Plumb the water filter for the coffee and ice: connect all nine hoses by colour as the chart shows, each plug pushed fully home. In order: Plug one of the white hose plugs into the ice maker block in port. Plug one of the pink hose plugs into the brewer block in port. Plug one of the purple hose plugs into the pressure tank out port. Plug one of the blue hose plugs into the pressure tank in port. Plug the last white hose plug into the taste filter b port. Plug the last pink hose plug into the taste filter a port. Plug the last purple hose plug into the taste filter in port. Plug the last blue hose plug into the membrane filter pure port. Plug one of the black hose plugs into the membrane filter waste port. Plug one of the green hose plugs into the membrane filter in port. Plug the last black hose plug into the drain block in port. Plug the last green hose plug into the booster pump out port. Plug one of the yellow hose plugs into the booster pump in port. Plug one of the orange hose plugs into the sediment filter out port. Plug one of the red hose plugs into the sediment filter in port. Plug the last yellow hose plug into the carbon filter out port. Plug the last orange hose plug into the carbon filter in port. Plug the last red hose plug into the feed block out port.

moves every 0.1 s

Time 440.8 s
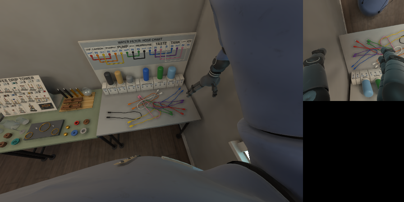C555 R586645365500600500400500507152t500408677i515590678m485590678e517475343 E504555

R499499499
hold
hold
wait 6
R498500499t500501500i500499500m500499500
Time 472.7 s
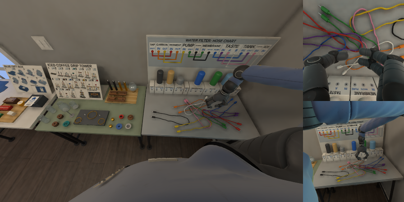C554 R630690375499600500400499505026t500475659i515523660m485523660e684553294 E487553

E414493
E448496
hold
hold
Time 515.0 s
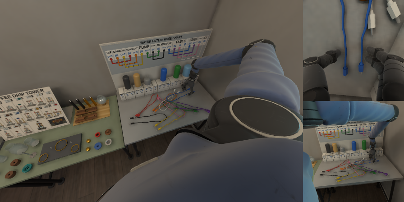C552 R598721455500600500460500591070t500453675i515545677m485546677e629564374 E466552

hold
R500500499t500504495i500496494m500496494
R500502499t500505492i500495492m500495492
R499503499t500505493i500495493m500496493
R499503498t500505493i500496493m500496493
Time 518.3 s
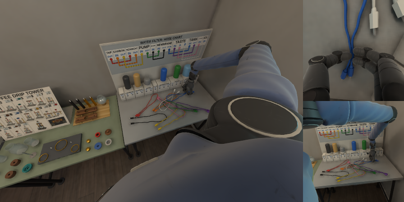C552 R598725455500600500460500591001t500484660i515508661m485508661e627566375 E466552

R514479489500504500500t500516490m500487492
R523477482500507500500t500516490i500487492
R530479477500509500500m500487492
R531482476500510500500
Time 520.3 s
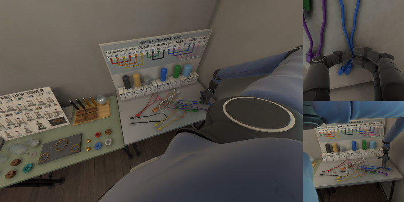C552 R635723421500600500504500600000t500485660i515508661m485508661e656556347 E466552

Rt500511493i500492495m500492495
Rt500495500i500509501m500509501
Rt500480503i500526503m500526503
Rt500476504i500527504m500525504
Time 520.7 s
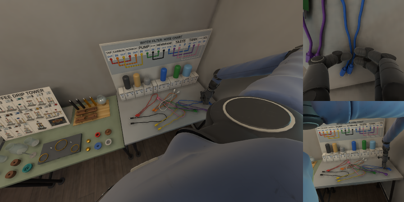C552 R635723421500600500504500600013t500480660i515516662m485516662e656556347 E466552

Rt500480504i500523503m500523503
Rt500491501i500511501m500511501
Ri500504500
hold
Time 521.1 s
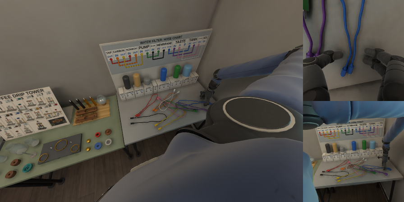C552 R635723421500600500504500600054t500461663i515538665m485537665e656556347 E466552

Rt500501499
hold
Rt500499500
Rt500499501
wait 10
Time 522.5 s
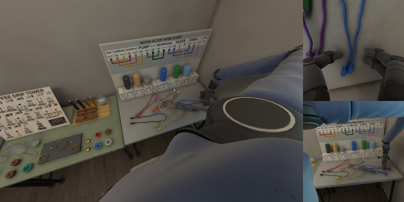C552 R635723421500600500504500600054t500461664i515538665m485538665e656556347 E466552

R499491499
R499482499
R500477498
R499476498
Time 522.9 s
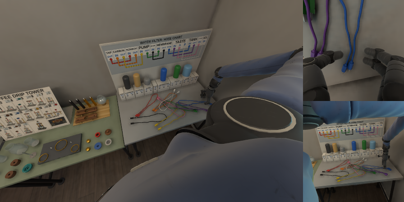C552 R635717421500600500504500600054t500461664i515538665m485538665e658554343 E466552

R500476498e505499492
R499476499e504501493
R500483499e502501496
R499493499
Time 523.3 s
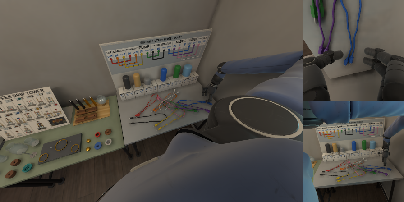C552 R635708422500600500504500600054t500461664i515538665m485538665e661552338 E466552

hold
hold
R495489496500492500500t500501499i500499498m500499498
R490482492500483500500t500510495i500490495m500490495
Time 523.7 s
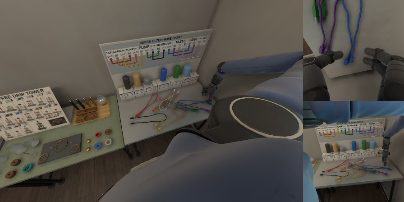C552 R634706421500600500499500600054t500461664i515537665m485537665e662552337 E466552

R485484487500475500500t500512495i500488496m500488496
R481491485500470500500i500490497m500490497
R479496484500467500500i500494499m500494499
R479498484499467500500i500496499m500496499
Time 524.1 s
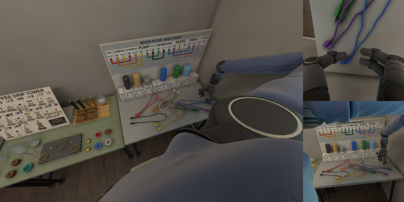C552 R628702416500600500462500593032t500472659i515526660m485526661e664550334 E466552

R479498484499467500500t500503500i500500499m500500499e498502502
R478499483500466500500i500499500m500499500e500502501
R478499483500466500500m500499500e500500502
R478498483499467500500e498500504
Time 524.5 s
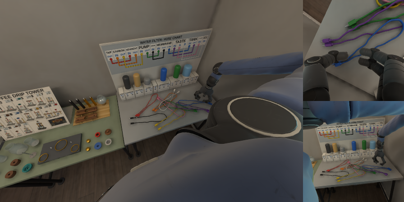C552 R618702409500600500421500561027t500475659i515524660m485524660e664550333 E466552

R479498484499467500500e498500504
R479498484500467501500e499500503
R478499484500467501500e499501503
R479499484500467500500e498502504
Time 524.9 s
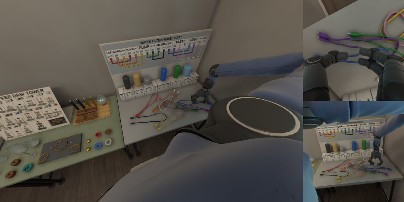C552 R608702402500600500400500508026t500475659i515524660m485523660e664550334 E466552

R479498483500467500500e498501505
R479498483500467500500e497500505
R478499483499467500500e497502506
R479499484499467500500
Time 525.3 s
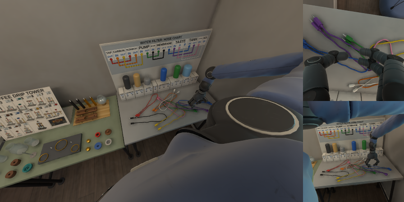C552 R598702395500600500410500457026t500475659i515524660m485523660e663550336 E466552

R479498485500467500500
R478498484500467500500
R478498484500467500500
R479499483500467500500
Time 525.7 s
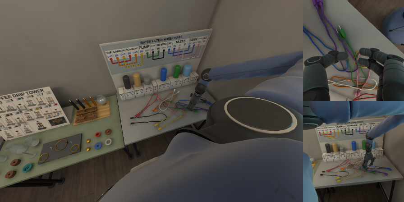C552 R590702389501600500438500422026t500475659i515524660m485523660e662550338 E466552

R479499484499467501500
R479499484499467501500
R480501485500467500500
R482504487500467500500
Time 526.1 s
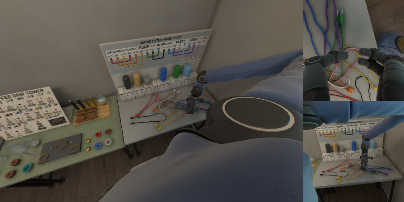C552 R580702381500600500491500400026t500475659i515524660m485523660e659552342 E466552

R487509489500467500500
R491514492500467500500
R495520495500468500500
R498523498500471500500
